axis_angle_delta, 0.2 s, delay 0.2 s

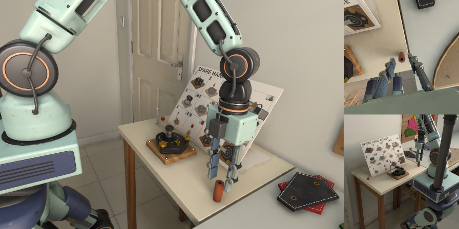R 408 -222 75, 0 -1 -100, 11 -99 1, 44. Base. Camera 88 -520 416, 45 80 -39, 88 -47 5

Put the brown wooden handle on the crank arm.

position: 0.0 0.0 -2.5; rotation: -0.21 -0.94 0.27 0.1
base: 0.0 0.0 0.0
